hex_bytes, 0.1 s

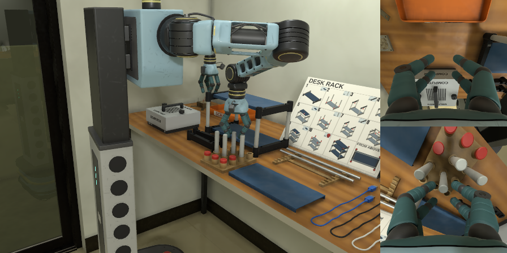R 167 415 1194, 0 100 0, -95 0 31, 27, tips 19 -22 131, 19 22 131, -19 21 131, -19 -21 131. L 97 360 1668, 0 100 0, 57 -1 -82, 33, tips 19 25 131, 19 -25 131, -19 -25 131, -19 25 131. Base. Camera 1297, 0 31 95, 100 -1 0

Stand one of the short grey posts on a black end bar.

800800800800800800C868008237FF8007D77FE8007D47FF80082C7FF800800800800800800B34800800800800800800800800800800800800800800800
